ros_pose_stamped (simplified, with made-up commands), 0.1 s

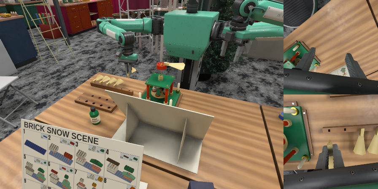R 533 -208 150, 6 1 -100, 25 -97 1, 11. L 412 310 313, 0 0 -100, 61 80 0, 70. Base. Camera 1243 337 606, -69 -44 -57, -52 85 -3
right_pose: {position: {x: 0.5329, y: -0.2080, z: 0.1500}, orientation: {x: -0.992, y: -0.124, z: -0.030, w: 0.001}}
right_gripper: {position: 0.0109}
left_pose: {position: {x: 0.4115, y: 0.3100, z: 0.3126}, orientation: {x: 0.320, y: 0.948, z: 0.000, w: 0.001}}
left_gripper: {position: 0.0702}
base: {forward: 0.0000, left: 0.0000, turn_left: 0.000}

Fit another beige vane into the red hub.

right_pose: {position: {x: 0.5213, y: -0.1563, z: 0.1971}, orientation: {x: -0.983, y: -0.184, z: -0.021, w: 0.004}}
right_gripper: {position: 0.0000}
left_pose: {position: {x: 0.4116, y: 0.3105, z: 0.3123}, orientation: {x: 0.320, y: 0.948, z: -0.001, w: 0.001}}
base: {forward: 0.0000, left: 0.0001, turn_left: 0.000}
